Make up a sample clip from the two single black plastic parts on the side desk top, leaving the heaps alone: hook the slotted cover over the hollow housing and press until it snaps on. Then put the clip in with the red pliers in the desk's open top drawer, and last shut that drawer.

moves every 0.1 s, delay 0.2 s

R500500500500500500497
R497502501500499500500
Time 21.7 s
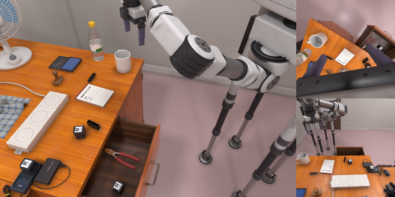C546 R489614442500600500549500413110e531585367

R493504502500498500486
R485508506501495500500
R477513510501492501485
R467519514501489501500
R459523516501487501484
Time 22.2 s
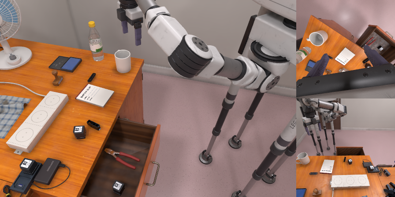C546 R485616444500600501553501415089e529586369

R454526518502485502500
R452528519502484502487
R453529518502484502500
R455532518502485503490
R457535517501485503500
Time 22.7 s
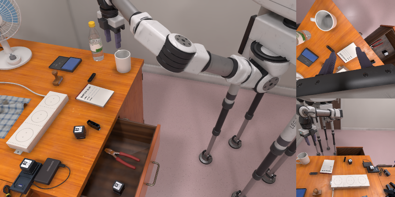C546 R463628452498600503572504431054e522592381

R459538516501485503494
R461541515501485503500
R464543514501485503497
R468546513501486503500
R471548511501487503500
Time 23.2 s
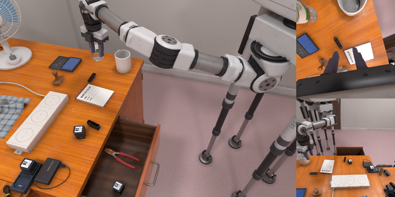C546 R441649461493600504588508454035e515605403

R475546509501488503500
R480540508501490502500
R486530505501493502500
R492520503500495502500
R495511501
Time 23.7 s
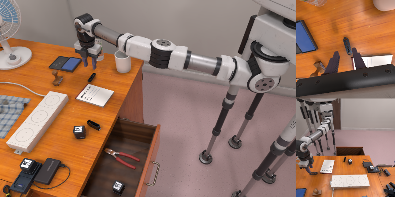C546 R430670465490599503595511472035e514618418

hold
hold
hold
hold
hold
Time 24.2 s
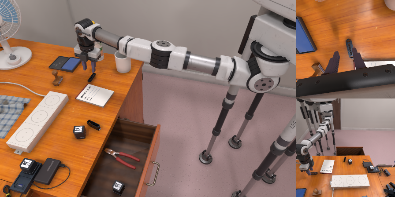C546 R428673465488599503596512474035e515620420

R501502497500500499500
R503505494500500497500
R504512492499500497500
R504517493499500497500
R503519495
R501516498
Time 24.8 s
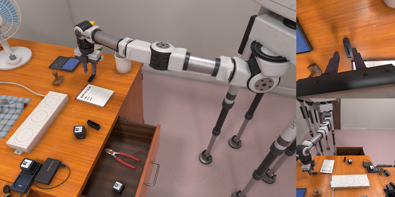C546 R430677463492600502596509474035e514622418

R500512499
R500509500
hold
R500502500
hold
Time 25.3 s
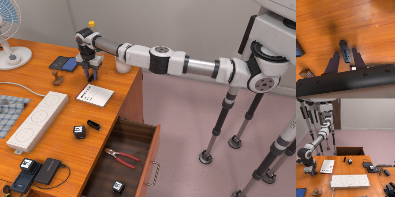C546 R430683462492600502596508474035e514624417

R500500500500500500465
hold
hold
hold
hold
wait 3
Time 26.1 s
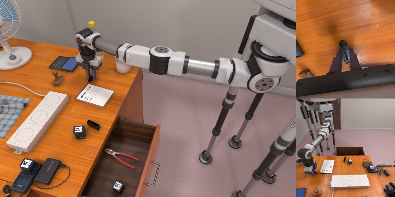C546 R430683462492600502596508474019e514624417

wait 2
R500495500
R500488500
R500477499
R501470496500498500500
R503474484500492500500
R506486471500485499500
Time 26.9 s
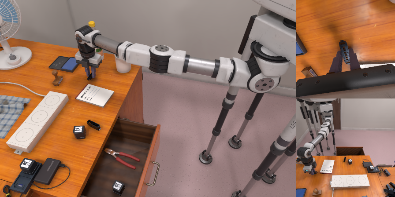C546 R430677462492600502596508474019e514620416

R508496463500481499500
R509500462500480499500
R509500462500480500500
R509500461500480500500
R509500462500481500500
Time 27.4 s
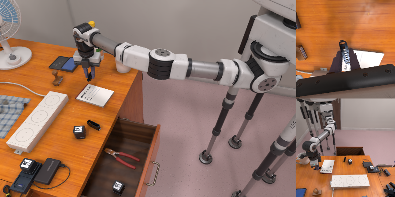C546 R433671447492600500600508501019e513615394

R509500462500481499500
R508500462500480499500
R508500461500480500500
R508500462500480500500
R509500462500481500500
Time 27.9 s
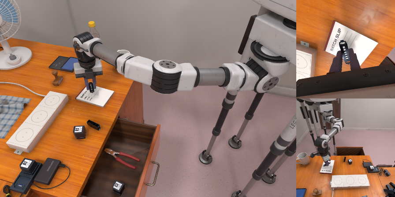C546 R438671427493600497593508535019e517613376

R509501462500480500500
R509501461500480500500
R508500461500480499500
R508500462500481499500
R508500463500481500500
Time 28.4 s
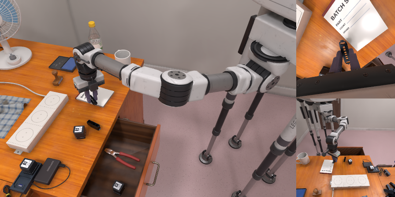C546 R443672408494600495575508565019e523610361

R509500464500482500500
R507502469500484500500
R506504476500488500500
R503508485500493500500
R502509492500497500500
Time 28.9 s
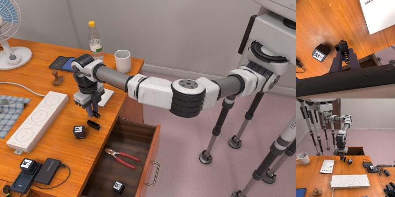C546 R446672390496600494552508585019e529609351

R501507496
hold
hold
hold
R497502498
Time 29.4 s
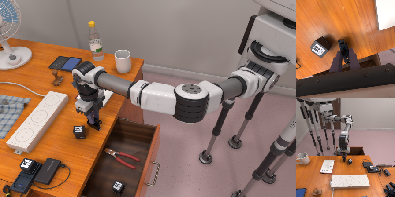C546 R447675387496600493548508587019e530610350

R495503496
R496504496
R497504498
R499503499
R499503499500499500500
R500503499
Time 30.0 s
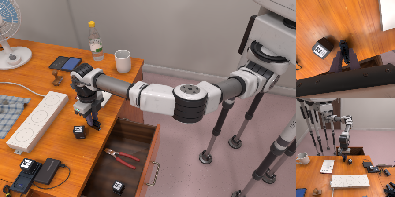C546 R446677386496600494548508587019e529612350

R500503500
R500504501
R500505500
R500507500
R500508500
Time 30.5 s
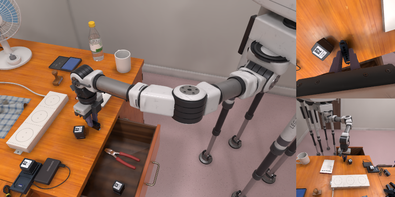C546 R446678385496600493547508588019e529612350

R500507500
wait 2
R500503500500500500510
R500501500500500500511
R500500500
hold
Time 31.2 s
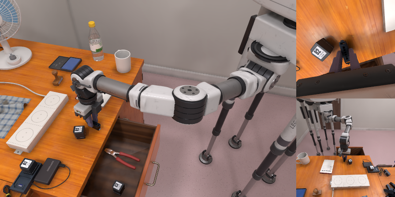C546 R446678385496600494548508588019e529612350

hold
hold
hold
hold
hold
R500499500500500499500
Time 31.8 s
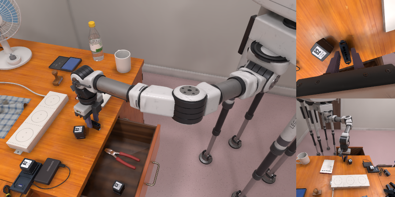C546 R446678386496600494548508588030e529612350

R500496500504500498500
R501492500507500496494
R501492499
R500495499
hold
hold
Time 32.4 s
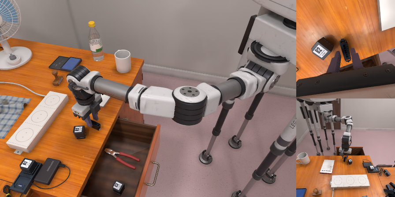C546 R446676385500600500548500588024e529613350

R500500500500500500476
hold
hold
hold
R500501500
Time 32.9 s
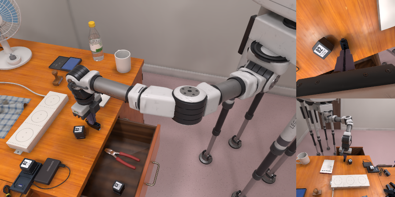C546 R446675385500600500548500588000e529613350

R500504500
R500508500
R500511500
R500514500
R500519500
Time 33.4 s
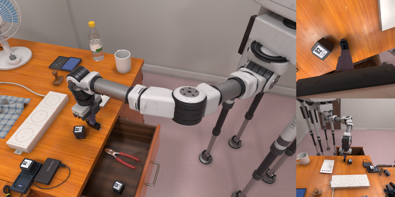C546 R446677385499600500548501588000e529613350

R500523500
R500523500
hold
hold
R500514500
R500506500
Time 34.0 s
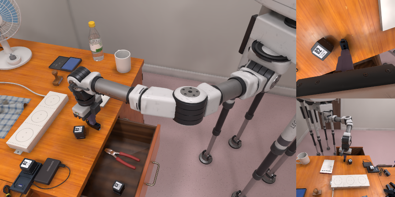C546 R446677385499600499548501588000e529614350

R500501500501500499500
R500497500501500500530
R500496500
R500496500500500500500
hold
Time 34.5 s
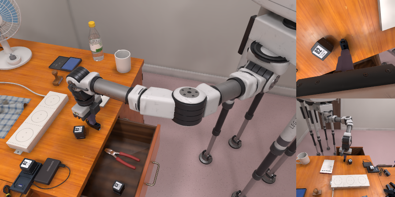C546 R446676385500600500548500588000e529613350

hold
hold
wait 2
R500501500
R500505500
R500508500
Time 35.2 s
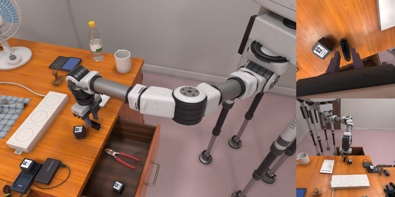C546 R446676385500600500548500588030e529613350

R500509500
R500507500
R500505500
hold
hold
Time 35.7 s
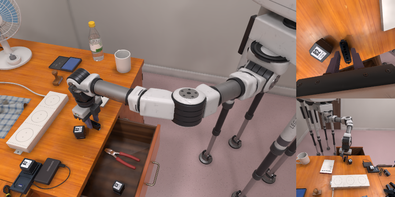C546 R446679385500600500548500588030e529615350

R500500500500500500470
hold
hold
hold
hold
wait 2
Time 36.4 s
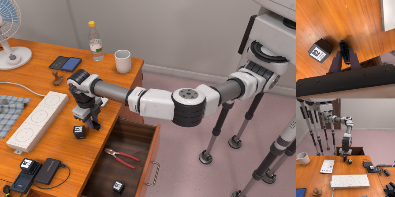C546 R446679385500600500548500588019e529615350

hold
R500498500
R500495500
R500491500
R500487500
R500483500
R500480500
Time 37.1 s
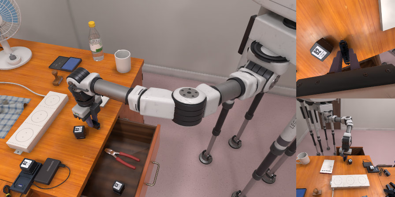C546 R446676385500600500548500588019e529613350

R500484500
R500489500
hold
R500498500
hold
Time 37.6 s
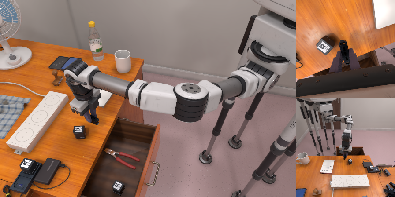C546 R446669385500600500548500588019e530610350

hold
R501500499500502500500
R503500497500504500500
R507499493500508500500
R510499490500512500500
R513498487500516500500
R515498485500518500500
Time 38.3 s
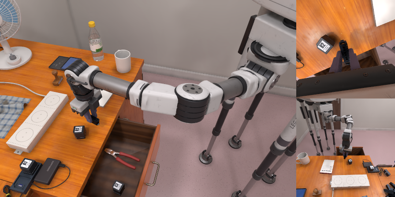C546 R448669383500600500555500584019e532610347

R516498483500520500500
R516498483500520499500
R516498483500520499500
R517498484500520499500
R517498483501520500500
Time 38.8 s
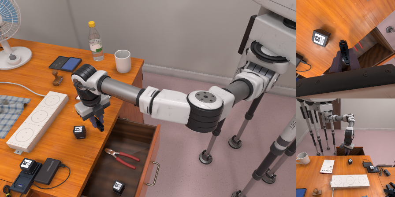C546 R455668376500600500579500562019e539609339

R516498483501520500500
R516498483500520500500
R516498484500520500500
R516498484500520500500
R516498483500520499500
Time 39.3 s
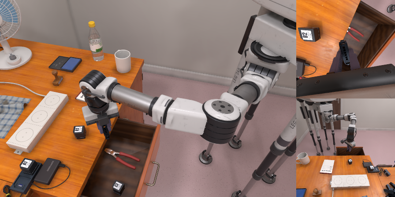C546 R464667367500600500595500530019e548609331

R516498484500520499500
R516499484500520500500
R517504483500519500500
R516512484500519500500
R513529487500516500500
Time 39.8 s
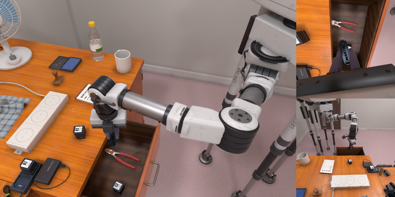C546 R472666359500600500600500495019e557610325

R510546490500512500500
R506557494500507499500
R502558498
R501558500
R501558500
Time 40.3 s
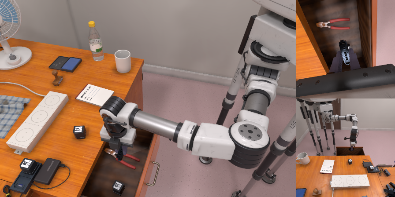C546 R477683354500600500597500474019e561618321

R500557500
R500555500
R500547500
R500537500500500501500
R500524501
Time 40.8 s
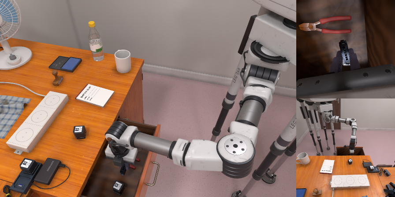C546 R477715354501600500597499474019e559635322

R500516500
R500511500
R500509500
R500505500
hold
